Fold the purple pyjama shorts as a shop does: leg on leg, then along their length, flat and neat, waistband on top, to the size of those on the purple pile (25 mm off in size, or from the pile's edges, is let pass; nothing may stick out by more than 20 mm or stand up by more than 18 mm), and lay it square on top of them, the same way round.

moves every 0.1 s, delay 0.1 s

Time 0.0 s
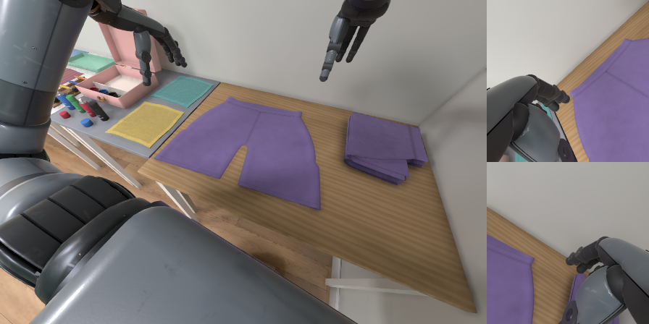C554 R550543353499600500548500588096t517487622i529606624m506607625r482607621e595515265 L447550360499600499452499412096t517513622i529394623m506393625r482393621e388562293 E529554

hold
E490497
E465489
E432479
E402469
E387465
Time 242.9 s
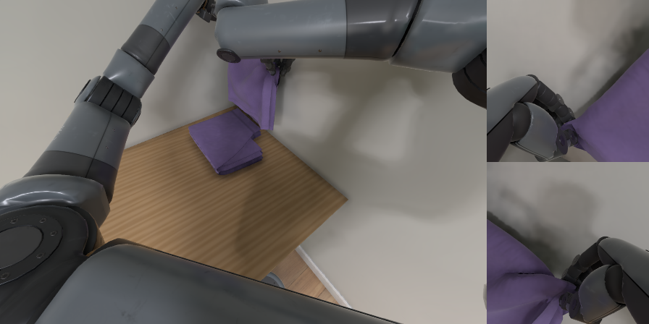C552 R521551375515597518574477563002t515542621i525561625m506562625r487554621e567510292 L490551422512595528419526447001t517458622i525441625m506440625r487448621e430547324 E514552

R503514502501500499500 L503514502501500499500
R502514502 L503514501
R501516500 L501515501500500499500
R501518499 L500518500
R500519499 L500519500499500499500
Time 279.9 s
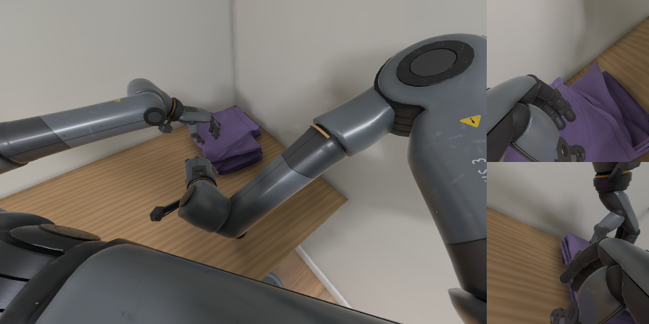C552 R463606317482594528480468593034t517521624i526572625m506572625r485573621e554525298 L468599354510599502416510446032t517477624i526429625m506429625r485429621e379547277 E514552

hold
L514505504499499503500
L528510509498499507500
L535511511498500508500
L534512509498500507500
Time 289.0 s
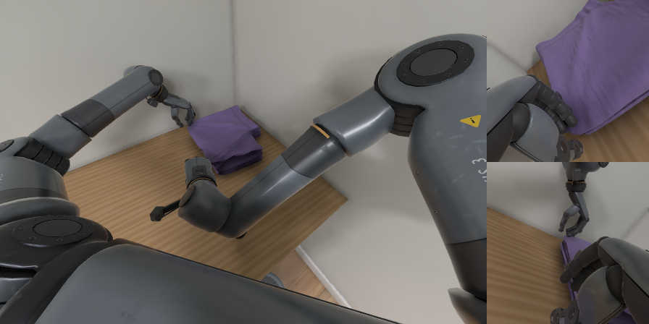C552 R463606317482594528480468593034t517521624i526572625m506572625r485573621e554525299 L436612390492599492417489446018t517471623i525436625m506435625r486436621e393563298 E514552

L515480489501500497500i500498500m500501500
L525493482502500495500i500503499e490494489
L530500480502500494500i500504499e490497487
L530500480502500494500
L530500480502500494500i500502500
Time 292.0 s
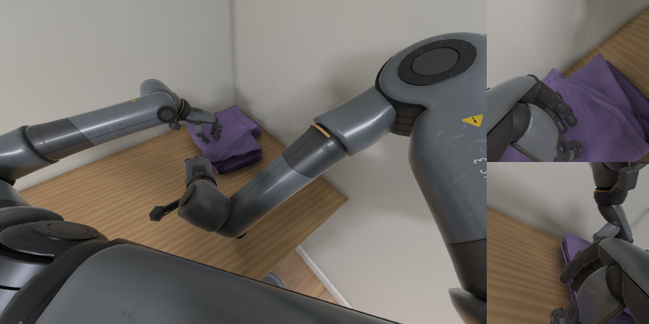C552 R463605317482594528480468593034t517521624i526572625m506572625r485573621e555524298 L470604357506600498416503445018t516471623i525436625m506436625r486436621e382555284 E514552

L510514487
L503522496
L500520500
L500512500
L500505500
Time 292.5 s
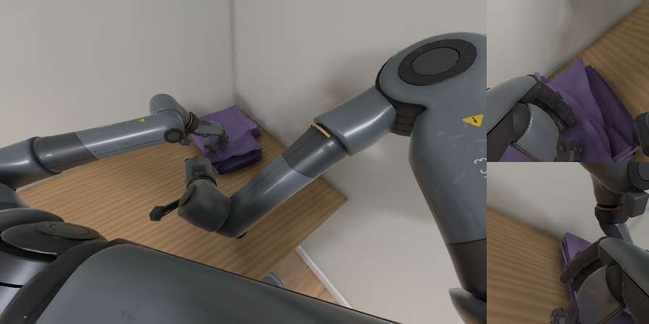C552 R463605317482594528480468593034t517521624i526572625m506572625r485573621e555524298 L475611350506600498417504445018t516471623i525436625m506436625r486436621e382558283 E514552

Lt501500500m500499500
Lr500499500
hold
Li500499500
hold
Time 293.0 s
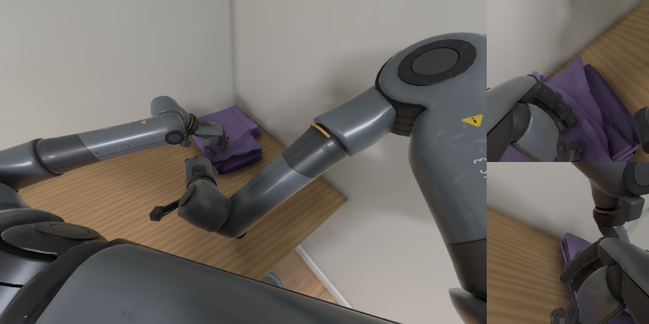C552 R463605317482594529480468593034t517521624i526572625m506572625r485573621e555524299 L475611351506600498416504445018t517471623i525436625m506437624r486436621e382558283 E514552

L499499500m500499501
L499486500t501499501
L495475502500500499500t501502501i500497500m500496501r500497500
L482476508503500497500t500502500m500497500r500498500
L470481513507500495500t500503500i500497500r500497500
L465484515508500495500t499503499m500499499
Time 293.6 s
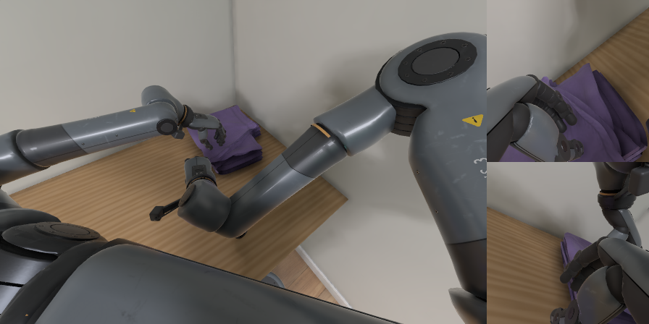C552 R463605317481594528480468593034t517521624i526572625m506572625r485573621e554524298 L471603352508600500417507445021t517472624i525434625m506433625r486434621e380551280 E514552

L465487515507500495500t499503500i500498500m500498500r500497500
L466493514507500494500t500503500i500497500m500497500r500497500e495492481
L466500512506500494500t500503500i500497500m500497500r500497500e492519480
L463503511506500494500t500504500i500496500m500496500r500496500e492534480
L463503511506500494500r500498500e495538482
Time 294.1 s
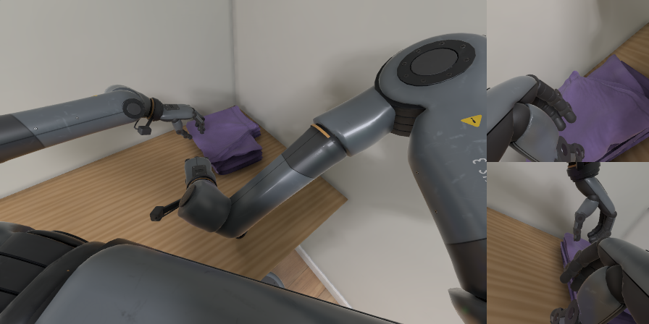C552 R463605317481594528480468593034t517521624i526572625m506572625r485573621e554524298 L453599360519597514418523447029t517476624i526430625m506430625r485430621e376544268 E514552

L465502510505499494500t500504500i500496500m500496500r500496500e498534485
L465503510505499494500e500532486
L463507509505500494500t500506500i500495500m500495500r500495500e502530488
L460511509505500494500t500503500i500498500m500498500r500498500
L459512509505499494500t500506500i501494500m500494500r499494500
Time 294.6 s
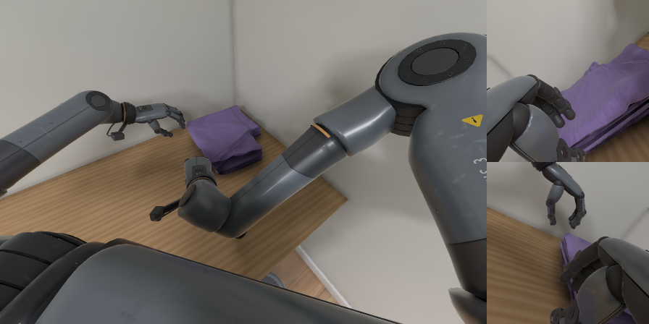C552 R463605317481594528480468593034t517521624i526572625m506572625r485573621e554524298 L433601366530592524423538450040t517481624i526425625m506425625r485424621e376563260 E514552

L465511507505499495500
L481506503
Li500499500r500499500
hold
hold
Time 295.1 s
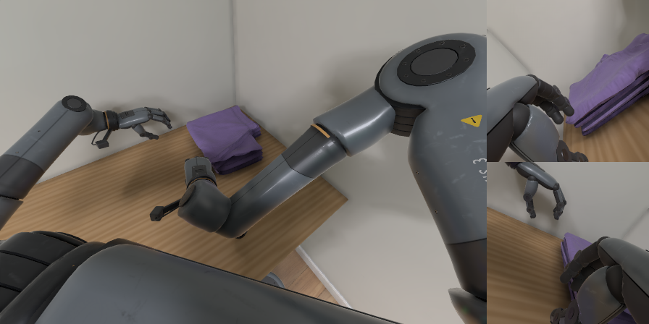C552 R463605317482594528480468593034t517521624i526572625m506572625r485573621e555524298 L419605369536588530426547452051t517487624i527419625m506419625r484419621e378573258 E514552

L500500500
Lt500498500i500501500m500501500r500501500
L511497501498500502500t500497500i500502500r500502500
L526492503497501504500t500499500i500501500r500501500e496482510
L533489504496501506500t500498500i500501500m500501500r500503500e495473514
